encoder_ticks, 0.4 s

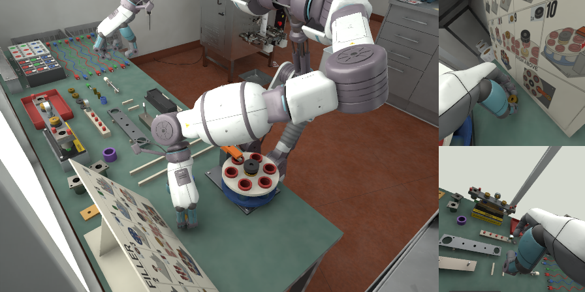R joints 118 58 -89 123 58 -86 80, 682 -220 245, 0 0 -100, 97 -26 0, 26, tips 24 26 134, 25 90 136, 9 54 93. L joints 115 42 -114 91 61 -90 130, 787 333 21, 0 0 -100, -25 -97 0, 18, tips 21 -37 153, 34 -75 155, 9 -75 154. Torso joints 475. Base. Camera 1019 753 710, -48 -57 -67, -78 62 3
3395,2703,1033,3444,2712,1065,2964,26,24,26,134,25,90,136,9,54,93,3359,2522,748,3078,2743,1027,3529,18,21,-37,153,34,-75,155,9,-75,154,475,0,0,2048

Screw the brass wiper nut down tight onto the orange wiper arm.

3395,2703,1033,3444,2712,1065,2964,26,24,26,134,25,90,135,9,55,92,3363,2526,751,3088,2744,1020,3531,3,23,-52,149,33,-67,153,9,-69,152,474,0,0,2048
